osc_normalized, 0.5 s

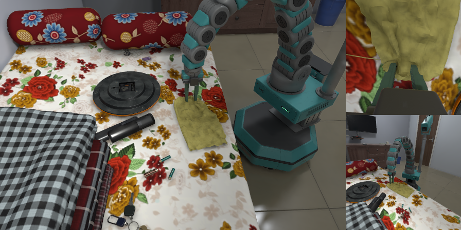R 548 -76 18, 0 0 -100, 94 -35 0, 27. Camera 1035 641 771, -34 -62 -70, -87 49 -1

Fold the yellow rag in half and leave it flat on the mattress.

[0.003, 0.000, 0.296, -0.003, 0.003, -0.001, -1.00]
